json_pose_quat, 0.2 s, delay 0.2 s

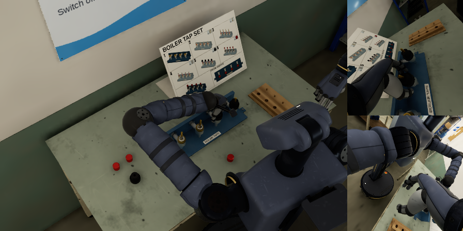R 231 -330 1092, 0 0 -100, -34 94 0, 53, tips 15 13 124, 24 81 125, 6 81 125, -10 40 66, -22 39 60. L 475 -40 906, 0 0 -100, -57 82 0, 51, tips 15 -13 125, 24 -80 126, 7 -79 126, -10 -40 66, -21 -39 59. Base. Camera -253 512 2139, 53 -25 -81, -43 -90 0
{"right": {"position": [0.231, -0.330, 1.092], "rotation": [0.001, 0.173, -0.985, -0.002], "gripper": 0.053, "thumb": [0.015, 0.013, 0.124], "index": [0.024, 0.081, 0.125], "middle": [0.006, 0.081, 0.125], "ring": [-0.010, 0.040, 0.066], "little": [-0.022, 0.039, 0.060]}, "left": {"position": [0.475, -0.040, 0.906], "rotation": [0.001, -0.300, 0.954, 0.002], "gripper": 0.051, "thumb": [0.015, -0.013, 0.125], "index": [0.024, -0.080, 0.126], "middle": [0.007, -0.079, 0.126], "ring": [-0.010, -0.040, 0.066], "little": [-0.021, -0.039, 0.059]}, "base": [0.000, 0.000, 0.000]}

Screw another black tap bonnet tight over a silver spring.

{"right": {"position": [0.230, -0.330, 1.092], "gripper": 0.054, "little": [-0.021, 0.039, 0.060]}, "left": {"rotation": [0.003, -0.329, 0.944, 0.000], "gripper": 0.040, "thumb": [0.015, -0.019, 0.125], "index": [0.024, -0.073, 0.126], "middle": [0.007, -0.072, 0.126], "ring": [-0.010, -0.040, 0.065]}}
